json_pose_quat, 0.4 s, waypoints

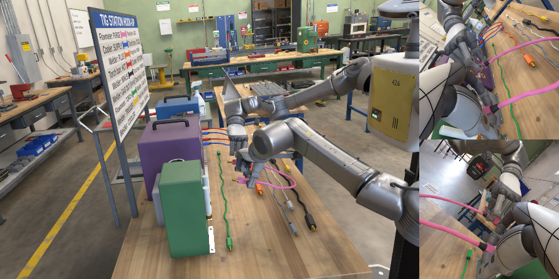R 636 6 189, 15 38 -91, 2 92 39, 3, tips 18 38 122, 19 66 122, 7 48 68, -11 47 60. L 636 136 188, 26 -10 -96, -11 99 -13, 4, tips 17 -36 122, 21 -64 122, 7 -48 68, -11 -47 60. Base. Camera 753 936 650, -2 -93 -36, -99 6 -9
{"right": {"position": [0.636, 0.006, 0.189], "rotation": [0.070, 0.026, 0.977, 0.198], "gripper": 0.003, "thumb": [0.018, 0.038, 0.122], "index": [0.019, 0.066, 0.122], "middle": [0.007, 0.048, 0.068], "ring": [-0.011, 0.047, 0.060]}, "left": {"position": [0.636, 0.136, 0.188], "rotation": [0.127, -0.062, 0.988, -0.058], "gripper": 0.004, "thumb": [0.017, -0.036, 0.122], "index": [0.021, -0.064, 0.122], "middle": [0.007, -0.048, 0.068], "ring": [-0.011, -0.047, 0.060]}, "base": [0.000, 0.000, 0.000]}

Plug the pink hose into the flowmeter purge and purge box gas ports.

{"right": {"position": [0.688, 0.021, 0.088], "rotation": [0.071, 0.032, 0.978, 0.195], "gripper": 0.000, "thumb": [0.019, 0.056, 0.114], "index": [0.022, 0.051, 0.116], "middle": [0.007, 0.049, 0.068], "ring": [-0.011, 0.046, 0.060]}, "left": {"position": [0.688, 0.118, 0.086], "rotation": [0.124, -0.058, 0.989, -0.059], "gripper": 0.000, "thumb": [0.019, -0.055, 0.114], "index": [0.022, -0.048, 0.114], "middle": [0.007, -0.048, 0.069], "ring": [-0.011, -0.046, 0.061]}}
